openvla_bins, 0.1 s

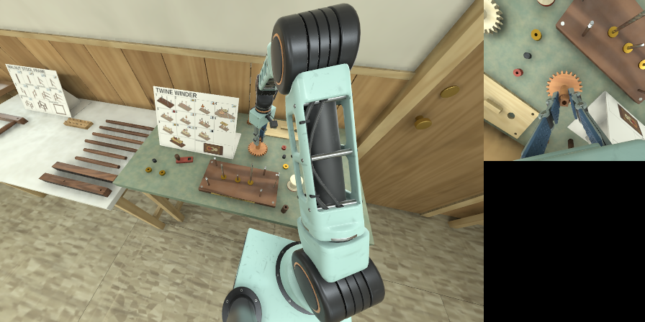R 83 -103 785, 0 57 82, -74 56 -38, 22. Base. Camera 691, 0 -57 -82

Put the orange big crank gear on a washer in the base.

119 129 114 128 134 137 0 128 128 128
